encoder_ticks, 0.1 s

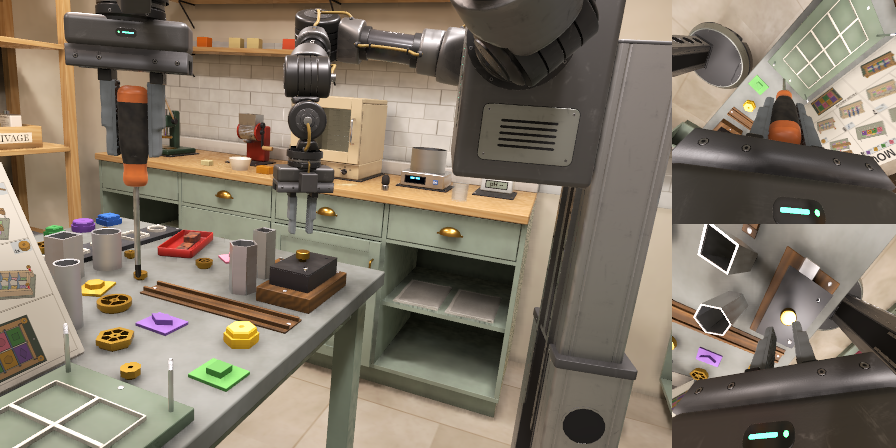R joints 98 6 -114 116 -66 -3 77, 405 -61 138, 0 0 -100, -86 -51 0, 24. L joints 134 51 -129 113 -78 23 77, 460 400 328, 0 0 -100, 93 37 0, 29. Torso joints 876. Base. Camera 149 869 388, 19 -95 -24, -97 -21 7
3160,2113,755,3366,1296,2015,2924,24,3570,2633,580,3337,1165,2304,2921,29,876,0,0,2048

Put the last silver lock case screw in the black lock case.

3173,2161,728,3365,1317,2020,2573,24,3571,2633,581,3338,1165,2304,2922,0,876,0,0,2048
